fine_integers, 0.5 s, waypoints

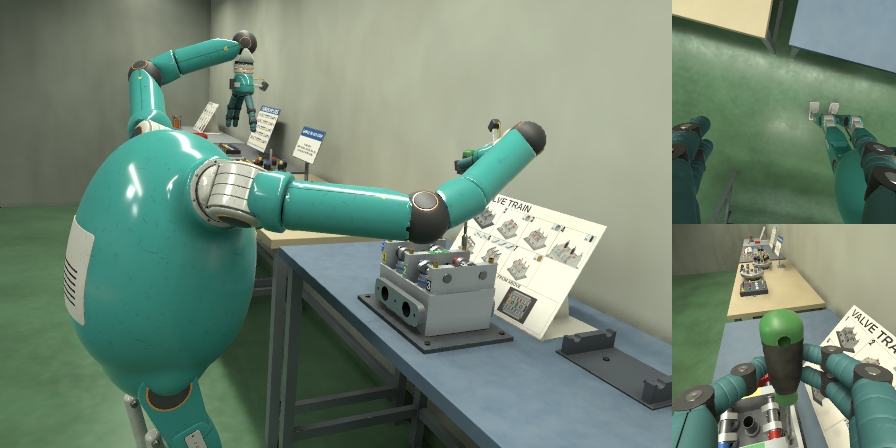R 605 -247 1221, 32 85 -41, 94 -34 1, 25, tips 0 -21 145, 12 21 146, -12 21 145. L 337 430 1255, 0 0 -100, 0 -100 0, 126, tips 0 75 145, 12 -74 147, -12 -74 147. Base. Camera -417 -1158 1400, 56 79 -24, 82 -56 7
60478,-24669,122141,-18166,-12784,-11840,2523,0,-2139,14522,1151,2082,14580,-1152,2105,14547,33732,42956,125506,31392,12,41,12610,0,7511,14546,1152,-7405,14655,-1151,-7405,14655,0,0,0

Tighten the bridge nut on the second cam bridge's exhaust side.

60891,-24921,122154,-21022,-9738,-13684,1080,0,738,13065,1152,-191,13686,-1151,-117,13637,33734,42925,125557,31396,12,45,12610,0,7513,14545,1151,-7405,14655,-1152,-7406,14654,9,7,1
